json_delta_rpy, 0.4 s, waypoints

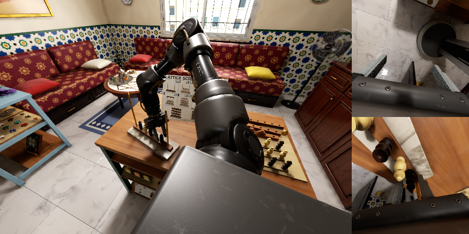R 370 -430 865, -31 15 -94, -42 -91 0, 36. L 377 87 1009, 0 0 -100, -98 -22 0, 110. Base. Head -62 40. Camera 91 -76 1373, 36 -68 -64, -88 -47 0

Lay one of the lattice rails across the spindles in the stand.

{"right": {"position": {"x": -0.2, "y": 0.2, "z": 21.0}}, "left": {"position": {"x": -0.6, "y": 0.3, "z": 0.2}}, "head": {"pan": 0.1, "tilt": 0.0}}
